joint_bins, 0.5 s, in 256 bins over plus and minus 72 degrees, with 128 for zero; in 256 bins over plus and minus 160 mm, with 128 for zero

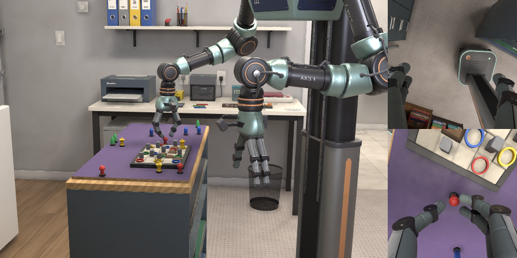R joints -21 40 94 40 -71 -4, 315 -450 58, 3 1 -100, 99 11 3, 21, tips 0 -20 146, 12 19 147, -12 19 147. L joints -21 19 119 18 -96 99, 302 300 128, 0 0 -100, 0 -100 0, 126, tips 0 75 145, 12 -74 147, -12 -74 147. Torso joints 945. Base. Camera 748 1300 464, -29 -93 -21, -96 30 1

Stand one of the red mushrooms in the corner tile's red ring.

131 124 122 126 129 124 0 128 132 128 128 124 128 128 123 128 128 128 128 128 128 128 255 128 128 128 128 128 128 128 128 128 128 128 128 128
